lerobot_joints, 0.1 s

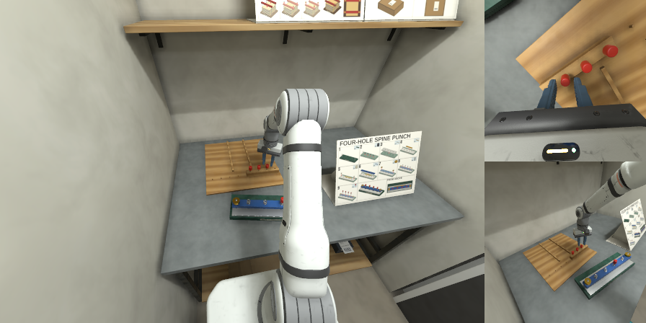R joints 11 38 91 0 51 21, 636 -109 84, -1 0 -100, 52 86 0, 30. Torso joints 434. Base. Camera 6 136 692, 73 -13 -67, -17 -98 0
{"j1.pos": 10.7, "j2.pos": 38.4, "j3.pos": 91.2, "j4.pos": -0.1, "j5.pos": 50.9, "j6.pos": 20.5, "grip.pos": 27, "t1.pos": 434.1, "forward.pos": 0.0, "left.pos": 0.0, "turn_left.pos": 0.0}

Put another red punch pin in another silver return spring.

{"j1.pos": 10.7, "j2.pos": 39.8, "j3.pos": 91.7, "j4.pos": -0.1, "j5.pos": 49.0, "j6.pos": 20.5, "grip.pos": 27, "t1.pos": 434.2, "forward.pos": -0.2, "left.pos": 0.0, "turn_left.pos": 0.0}
